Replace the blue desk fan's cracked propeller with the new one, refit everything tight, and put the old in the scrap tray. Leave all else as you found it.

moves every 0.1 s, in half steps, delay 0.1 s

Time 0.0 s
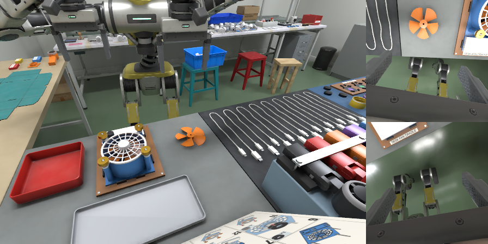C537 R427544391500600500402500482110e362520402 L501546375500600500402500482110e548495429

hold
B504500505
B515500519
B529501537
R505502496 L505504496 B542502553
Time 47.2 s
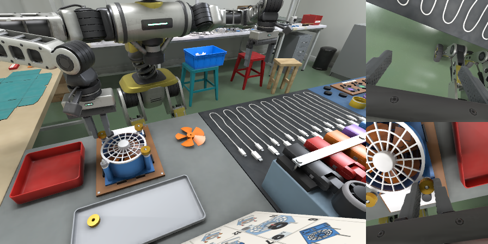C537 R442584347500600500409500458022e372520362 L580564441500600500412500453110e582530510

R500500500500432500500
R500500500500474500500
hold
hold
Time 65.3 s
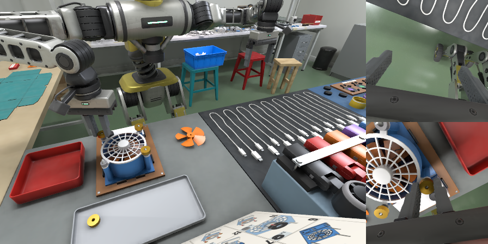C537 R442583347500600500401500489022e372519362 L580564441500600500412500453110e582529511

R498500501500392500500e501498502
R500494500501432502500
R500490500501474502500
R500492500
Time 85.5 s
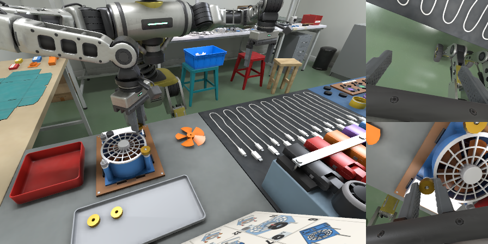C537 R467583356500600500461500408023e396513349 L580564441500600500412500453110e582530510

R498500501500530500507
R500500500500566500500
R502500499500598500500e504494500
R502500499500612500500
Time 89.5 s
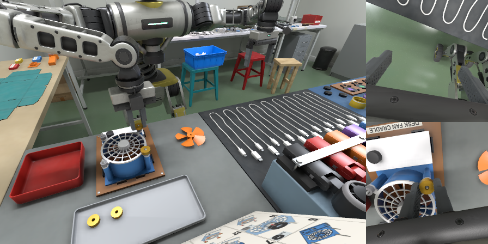C537 R467583356500600500585500553022e397510349 L580564441500600500412500453110e582530510

R498500501501382502500
R498500501501382502500e502502499
R498500501503384501500
R498500501503384501500
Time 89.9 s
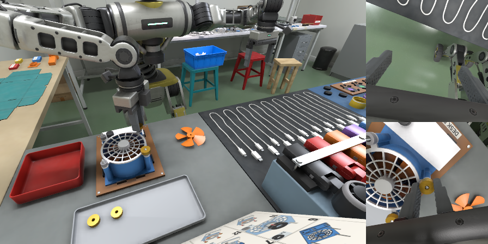C537 R467583356500600499515501599022e397511349 L580564441500600500412500453110e582530510

R498500501502382499500e498502501
R498500501502382499500
R498500501501384502500
R498500501501384502500e502500499
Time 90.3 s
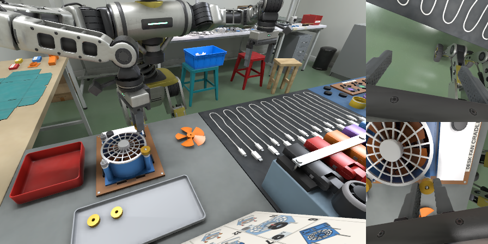C537 R467583356500600500435501576022e397511349 L580564441500600500412500453110e582530510

R498500501501382502500
R498500501501382502500
R498500501501384502500e502502499
R498500501501384502500
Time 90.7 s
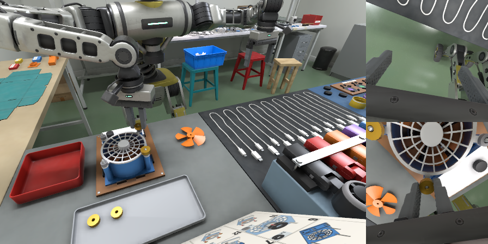C537 R467583356500600500401500489022e396512349 L580564441500600500412500453110e582530511

R498500501501382502500
R498500501501382502500e500496500
R498500501501392502500
R498500501501432502500
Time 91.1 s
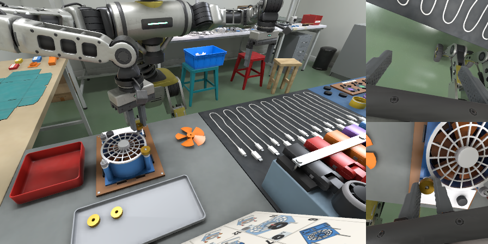C537 R467583356501600500435500424022e396513349 L580565441500600500412500453110e582530511

R498500501501474502500
hold
hold
R498500501501512502515
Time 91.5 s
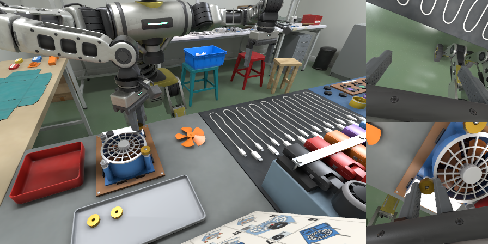C537 R467583356500600500461500408022e396513349 L580564441500600500412500453110e582530510

R498500501501530502509
R498500501500566500500
R502500499500598500500
R502500499500614500500e504492500
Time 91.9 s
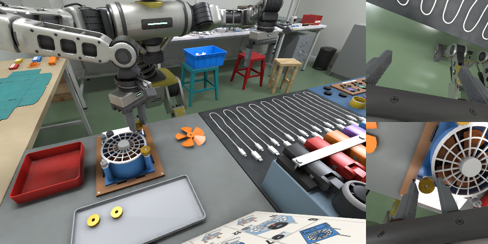C537 R466583356500600500440500420031e396513349 L580564441500600500412500453110e582530510

R500500500498616501500
R501500502498616501500
R500500500500616500500
R500500500500618500500e498494501
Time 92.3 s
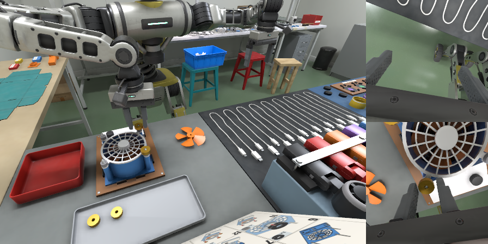C537 R466583356500600500400500491031e397512349 L580564441500600500412500453110e582530510

R500500500500618500500
R500498500500616500500
R500500500500616500500
R500500500498616501500e504492500
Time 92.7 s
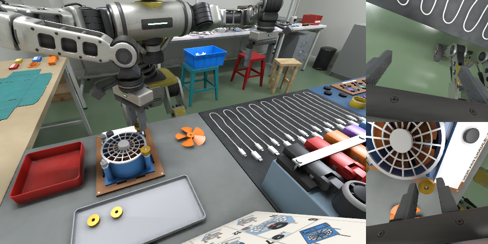C537 R466583356500600500429500570031e397512349 L580564441500600500412500453110e582530510

R500500500498616501500
R500500500498618501500
R500500500499618498500e501496502
R500500500499616498500
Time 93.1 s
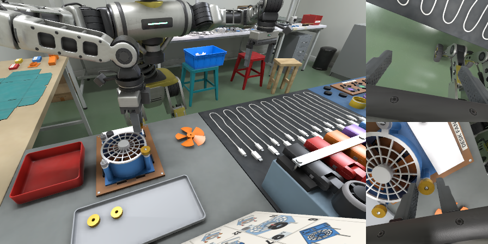C537 R466583356499600500507500600031e397511349 L580564441500600500412500453110e582530510

R500500500500616500500
R500500500500616500500
R500500500498618501500e504492500
R500500500498618501500
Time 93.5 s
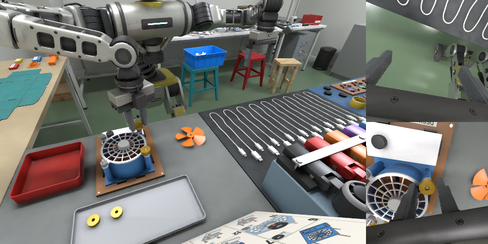C537 R466583356500600500586500551031e397510349 L580564441500600500412500453110e582530510

R500500500500616500500
R500500500500616500500e503496501
R500500500500616500500
R502500499500616500500
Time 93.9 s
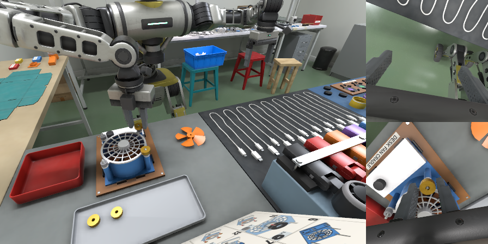C537 R466583356500600500598500478031e397509349 L580564441500600500412500453110e582530510

R500500500500610500500e503494501
R500500500500570500500
R500500500500526500500
hold
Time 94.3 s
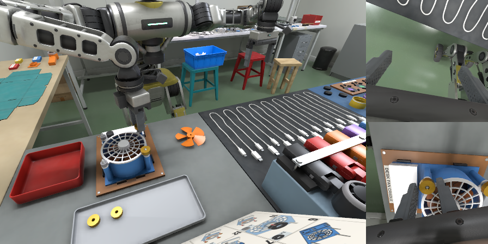C537 R467583356500600500559500419031e397508349 L580564441500600500412500453110e582530510

hold
R500500500500488500469
R500500500500470500500
R499500503500434500500
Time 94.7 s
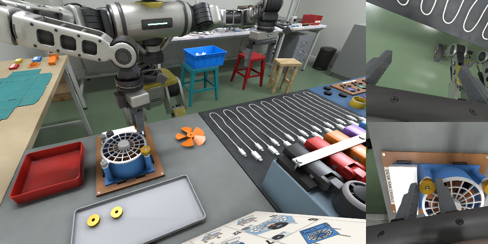C537 R467583356500600500560500420024e397508349 L580564441500600500412500453110e582530510

R499500503500402500500
R499500503500386500500e500500500
R499500503500384500500
R499500503501382502500
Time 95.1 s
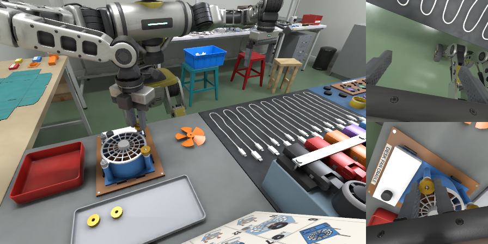C537 R467583356500600500595500470023e397509349 L580564441500600500412500453110e582530510

R499500503503382501500
R499500503503382501500e502502499
R499500503500384500500
R498500501500384500500
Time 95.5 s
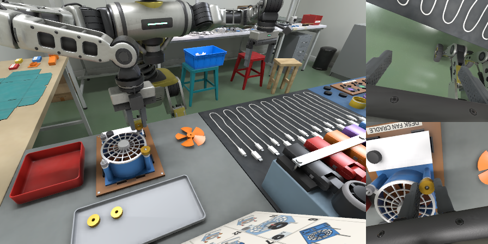C537 R467583356500600500579500562023e397510349 L580564441500600500412500453110e582530510

R498500501503382501500e500500500
R498500501503382501500
R498500501500382500500
R498500501500384500500
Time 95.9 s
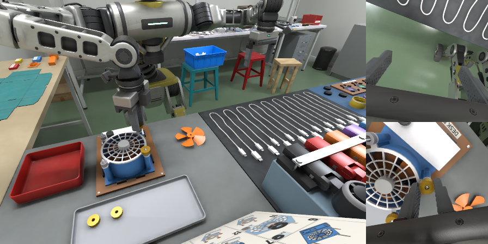C537 R467583356500600500515500599023e397510349 L580565441500600500412500453110e582530511

R498500501503384501500e500500500
R498500501503382501500
R498500501501382502500
R498500501501384502500e502498499
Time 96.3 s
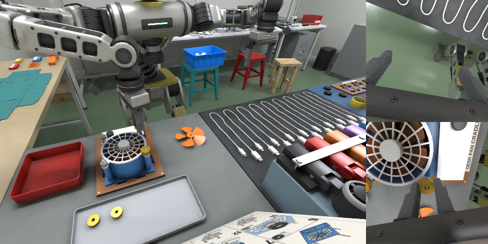C537 R467583356500600500435500576023e397511349 L580564441500600500412500453110e582530510

R498500501501384502500
R498500501501382502500
R498500501501382502500
R498500501501384502500e502500499
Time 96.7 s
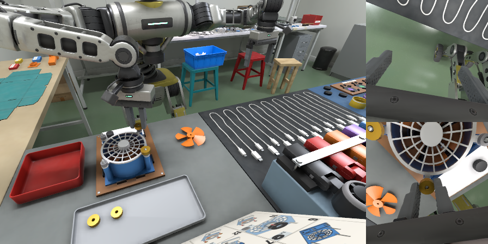C537 R467583356500600500400500500023e396512349 L580564441500600500412500453110e582530510

R498500501501384502500
R500500500501382502500
R500498500501390502500e502500499
R500494500500432500500
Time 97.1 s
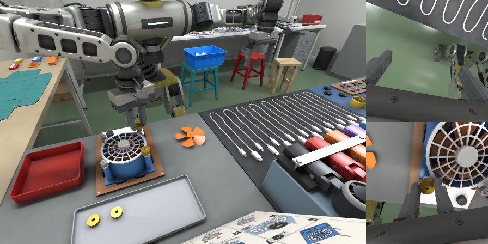C537 R466583356500600500435500424023e396513349 L580564441500600500412500453110e582530511

R500490500500474500500
R500492500
R500496500
hold
